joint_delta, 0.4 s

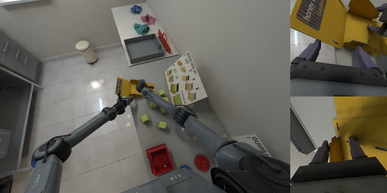R joints 36 5 -47 50 10 -53 -38, 691 -139 815, 61 -20 -77, -74 22 -64, 55. L joints 49 26 -91 81 -7 -38 -91, 588 34 831, 66 -28 -70, -29 -95 11, 93. Torso joints 666. Base. Camera 217 -18 1616, 38 -12 -92, -30 -95 0

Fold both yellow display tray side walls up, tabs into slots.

R497495493481504518505502 L512471484507493421480449 T499 B500500500
